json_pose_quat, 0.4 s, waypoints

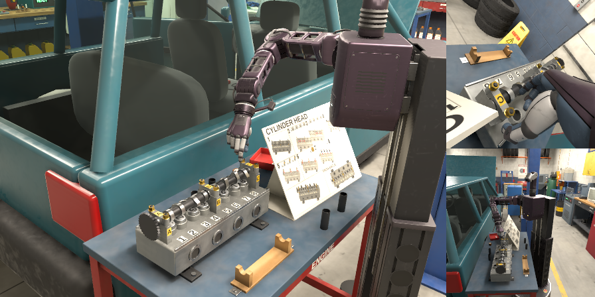R 362 -49 999, -1 0 -100, 11 99 0, 39, tips 15 8 103, 15 75 105, 4 45 89, -8 34 55, -18 33 50. Base. Camera 214 1143 1559, 16 -90 -41, -98 -18 2
{"arm": {"position": [0.362, -0.049, 0.999], "rotation": [0.003, -0.056, -0.998, 0.002], "gripper": 0.039, "thumb": [0.015, 0.008, 0.103], "index": [0.015, 0.075, 0.105], "middle": [0.004, 0.045, 0.089], "ring": [-0.008, 0.034, 0.055], "little": [-0.018, 0.033, 0.050]}, "base": [0.000, 0.000, 0.000]}

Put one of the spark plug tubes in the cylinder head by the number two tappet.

{"arm": {"gripper": 0.081, "thumb": [0.013, -0.010, 0.103], "index": [0.020, 0.089, 0.104], "middle": [0.005, 0.089, 0.106], "little": [-0.018, 0.033, 0.049]}}
